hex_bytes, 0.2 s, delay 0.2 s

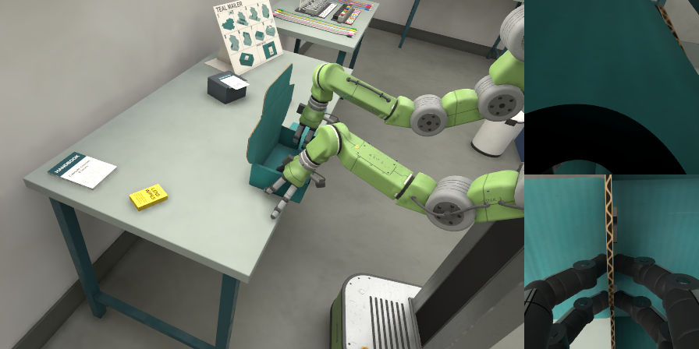R 226 669 971, -11 99 5, -38 0 -93, 0, tips 19 -7 146, 18 7 146, -18 8 146, -18 -7 146. L 127 698 747, -47 87 10, -22 -1 -98, 126, tips 18 101 131, 18 -102 129, -18 -13 141, -18 7 148. Base. Camera 1506, 9 65 76, 99 -13 0

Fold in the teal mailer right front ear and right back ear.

80D80283D800800800FFF8008008008008008008008008008008008007FF7FC7F780080080000080080080080080D804800800800800800800800800800
